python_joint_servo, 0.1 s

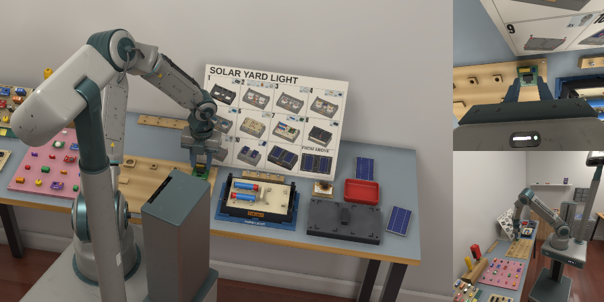R joints 60 45 -39 113 46 39 -56, 59 -466 44, 0 0 -100, -96 -30 0, 35. Torso joints 551. Base. Camera -643 791 1453, 32 -65 -69, -88 -47 3
arm.servo_j([1.043, 0.784, -0.685, 1.973, 0.801, 0.680, -0.974])
arm.gripper.move(0.035)
torso.move(0.551)
base.move(0.000, 0.000, 0.000)

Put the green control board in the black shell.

arm.servo_j([1.065, 0.808, -0.652, 1.973, 0.824, 0.649, -1.001])
